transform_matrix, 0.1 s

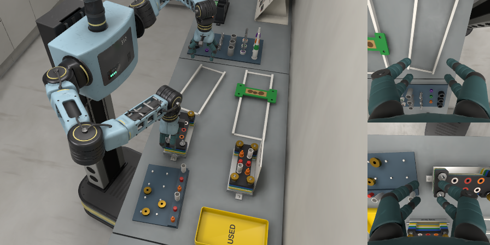R 389 -98 118, 0 1 -100, -28 96 1, 35, tips 19 -26 131, 19 25 131, -19 25 131, -19 -25 131. L 295 355 171, 0 0 -100, -96 -27 0, 67, tips 19 41 131, 19 -41 131, -19 -41 131, -19 41 131. Base. Camera 798 -768 1115, -31 58 -75, 88 47 1
right matrix: -0.959 -0.284 0.002 0.389 -0.284 0.959 0.008 -0.098 -0.004 0.007 -1.000 0.118; gripper: 0.035; thumb: 0.019 -0.026 0.131; index: 0.019 0.025 0.131; middle: -0.019 0.025 0.131; ring: -0.019 -0.025 0.131
left matrix: 0.266 -0.964 -0.002 0.295 -0.964 -0.266 0.000 0.355 -0.001 0.002 -1.000 0.171; gripper: 0.067; thumb: 0.019 0.041 0.131; index: 0.019 -0.041 0.131; middle: -0.019 -0.041 0.131; ring: -0.019 0.041 0.131
base: 0.000 0.000 0.000

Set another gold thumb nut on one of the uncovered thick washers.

right matrix: -0.883 -0.470 -0.001 0.389 -0.470 0.883 0.007 -0.143 -0.003 0.006 -1.000 0.107
left matrix: 0.266 -0.964 -0.003 0.296 -0.964 -0.266 0.001 0.356 -0.001 0.002 -1.000 0.171; gripper: 0.068; index: 0.019 -0.043 0.131; ring: -0.019 0.042 0.131
